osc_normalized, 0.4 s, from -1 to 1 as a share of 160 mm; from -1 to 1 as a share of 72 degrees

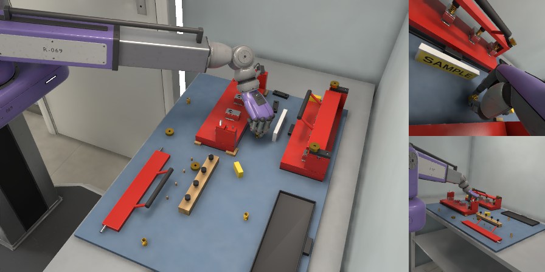R 703 343 32, -6 -14 -99, 92 -39 0, 0, tips 15 39 122, 16 62 122, 6 35 85, -8 30 76, -18 32 68. Base. Camera 941 -473 820, -33 64 -69, 89 46 0

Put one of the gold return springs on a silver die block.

[-0.004, 0.008, 0.017, -0.001, 0.001, 0.007, 0.99, 0.000, 0.000, 0.000, 0.000, 0.000, 0.000, 0.006, -0.011, -0.026, 0.001, -0.006, -0.020, 0.001, -0.001, -0.023, 0.000, 0.000, 0.000]
